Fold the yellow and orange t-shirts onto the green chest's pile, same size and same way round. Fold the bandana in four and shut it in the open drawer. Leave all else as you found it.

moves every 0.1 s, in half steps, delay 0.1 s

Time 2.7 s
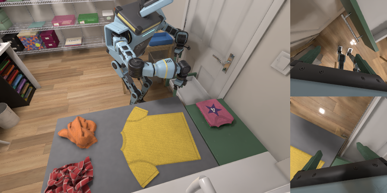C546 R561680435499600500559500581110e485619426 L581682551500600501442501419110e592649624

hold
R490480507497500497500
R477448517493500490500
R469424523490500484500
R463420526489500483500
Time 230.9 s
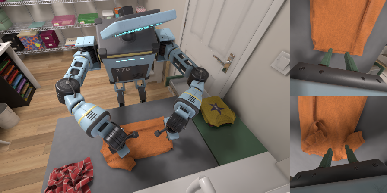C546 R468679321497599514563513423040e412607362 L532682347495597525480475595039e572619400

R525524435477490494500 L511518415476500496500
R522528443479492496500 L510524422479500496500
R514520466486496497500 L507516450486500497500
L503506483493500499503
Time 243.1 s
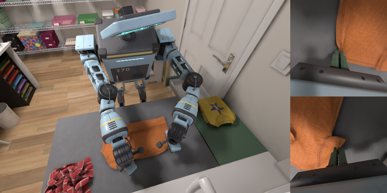C546 R476696306499600504570504428004e447626373 L536697334498600506479493597003e567627399

R503496497 L501500499
R501494499
R500494500499502499500 L500500503499500499500
R497490503496506499500 L501498504496500499500
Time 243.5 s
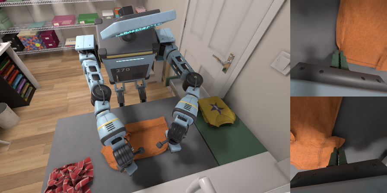C546 R476695306499600504569504428004e443624371 L536697334499600506479493597003e567626399

R496488510493506499500 L500496503493500499500
R497488514494506497500 L500496503493500499500
R497486517494508497500 L499496504493502499500
R496478521492510497500 L499492507490502499500
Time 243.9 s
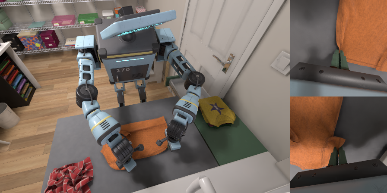C546 R475693308500600500566500425004e428618365 L536696334500600502479498598003e570626400

R494470525489514497500 L499488510487500499500
R493468530490518496500 L499488513486500497500
R493472533490518496500 L497490514487500496500
R493474533490520496500 L497490514487500499500
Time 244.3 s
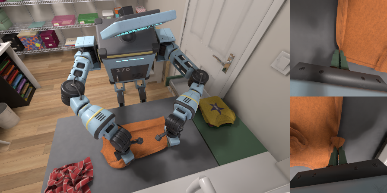C546 R474687313502600492557492418004e415610362 L536694337502600492480508598003e576625403

R493476535490520496500 L497490514487500499500
R493478538490522493500 L497492514486500497500
R492482540490522493500 L497494514486500497500
R490486538491522494500 L499494516489500497500
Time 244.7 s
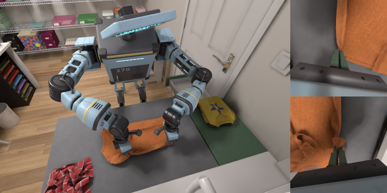C546 R472682322504598483542482411004e404601363 L535691340504598481480520596003e582624408

R490488538493524493500 L497496517489500497500e517492511
R490492541491524492500e475476506 L499498516486500497500
R490494541491524492500e477478506 L496498516486500497500
R492496540490524490500e477484506 L497498517487500499500
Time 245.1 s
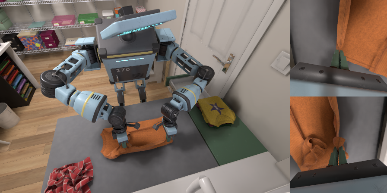C546 R470680330506597476527475407004e399597363 L535691343506596472480529594003e585622410

R490502541491524492500e479492504 L497500517487500499500
R492502540490524490500e486492503 L497500514486500497500
R490510541490524490500 L497506517486500497500
R490512538490522490500 L499504516484500496500
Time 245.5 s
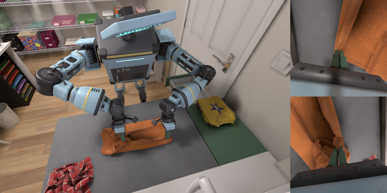C546 R468680339508594468508467406004e395595364 L534691346508592463481538590003e589623413

R492518537490522490500 L497506514484500496500
R492524534490520490500 L496510516484500496500
R492526531489518489500 L497510514484500496500
R493530527489516489500 L499512510483500497500
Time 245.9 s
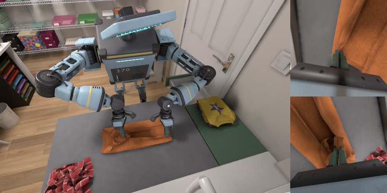C546 R466684346509591459492460409004e393597364 L533692350511587452482549585003e591626415

R496530521490512493500 L499512507487500499500
R500518511496506496500 L499508504493500499500
R501504504499502499500
hold
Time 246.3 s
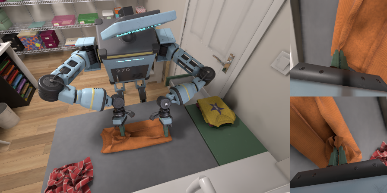C546 R465689350510588454484456412004e393604364 L533694351512583445483556581003e591629417

hold
R497500500500500500510 L497498508497500500505
R497500503500502500512 L496498518494500500513e504498507
R496498510 L494498523
R497494517 L494496523500500500503
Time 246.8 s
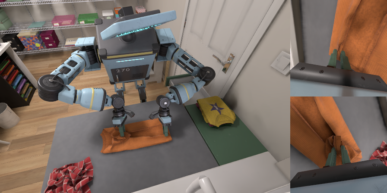C546 R465689350510588454483456412016e393603364 L533694353512582444483558580016e592629418

R494490520501500501500 L497494523503500500500
R497484520504500501505 L497488520504500501500
R497484517504500501500 L496484518504500501500
R497484514506500500500e500480503 L496484518504500501505
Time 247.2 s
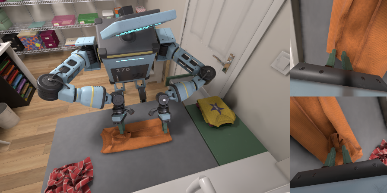C546 R464686355509589455483457411021e392602364 L532692358511583445483556581019e593628419

R496482510507500501500e494480503 L497484517507500501500
R497478506508498503505e496482504 L497482514510500501500
R499480504511500503500e492478503 L497480514513500501500
R500476503511500503500e499478504 L497476511514500503504
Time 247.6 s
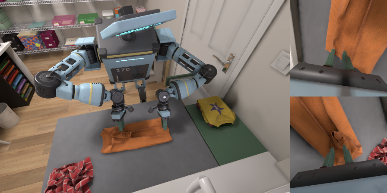C546 R463683357508591459484461409026e391598365 L531689361511585449482552583024e594626419

R499478504511500503500 L499480513514500503500
R500474503510500501504 L499476507511500503500
R499482504511500503500 L499482510513500501500
R499478501510502501500 L497478506511498503503
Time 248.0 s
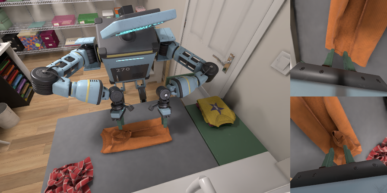C546 R463678358507594467484468406030e390594366 L530684364509590457481544588028e594622419

R491478492511512500500 L486478506509492506500
R487480482510522499500 L475480506507484507500
R486482477511528497500 L469482506507480507500
R487484479513530499504 L469484506507478507503
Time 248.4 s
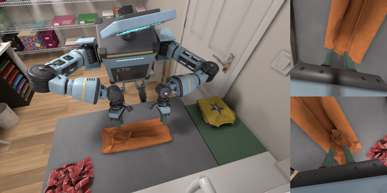C546 R462673356505596474477475406030e388592367 L527679365508593464474537589031e593620416

R491486480513530499500 L470484507507478507500
R494488480511530497505e501496501 L472484506506478508500
R497490480511530497500e506494500 L470486504506480508500e479494479
R501490482511530497506 L470488504506480508503
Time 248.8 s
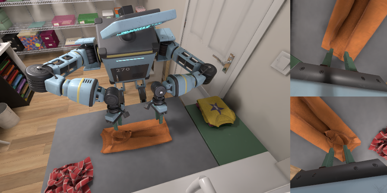C546 R460670351501599483453485413035e386591367 L520675366507595470456530585034e587620410

R503490483511530497500 L473488504507480507500
R504492484513528499500 L476490504507480507500
R508494486511528500500 L476492504506478508500
R510496487511530500503 L476494504506478508503
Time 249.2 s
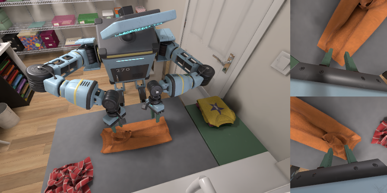C546 R461668347500600492435494425037e389592366 L514673367506597476442523578037e582620407

R511498489511530497500 L477496503506480506500
R514500489511530497500 L477498503506480508500
R516500490510530501500 L479500502506478508500
R518502490510528504500 L479500502506476508500
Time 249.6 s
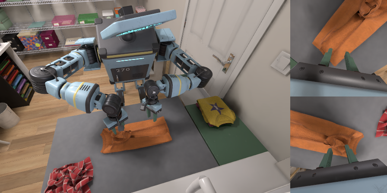C546 R463667345500600499421500439040e391593366 L510672368504598480431517570040e580621405

R523504491510530507500 L479500502506476508500
R524504493510530507503 L482500502504476510503
R528504491509530506500 L482502502504476510500
R532508490509530506500 L482502502504476510500
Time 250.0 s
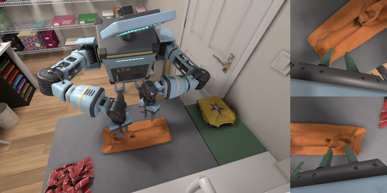C546 R468668343496600507409500458043e399594364 L506672368501599484418510557042e577623404

R535510493510530507500 L482502502506476508500
R538510493509528506500 L482502502506476508500
R542512491509528506500 L482504502504476510500
R544514493509530506503 L483504500504476510503
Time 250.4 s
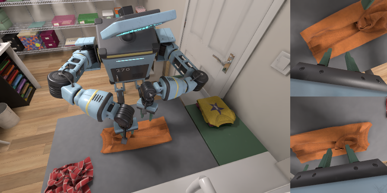C546 R476670341494599516402497481043e412598363 L501673368496599488408501539043e574627403

R548516494510530507500 L486506500506476508500e496506499
R551516494510530507500 L486508500506476508500
R554518494509530506500 L486508500504476510500
R551518497509528506500 L487508499504478510500
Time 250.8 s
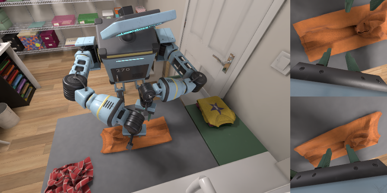C546 R487673340494597524400493503046e427604364 L498674368491599491403493522046e573629403

R533512498504516504500 L492506500503486506500
hold
hold
hold
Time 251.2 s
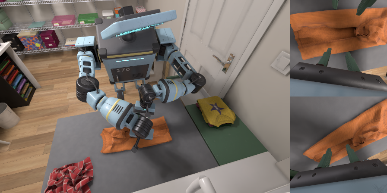C546 R493675340494596528401490513046e432606365 L496675368488599491401490513046e573630403

R500500500500500500500 B500500501
B501500509
B503500525
B504500542
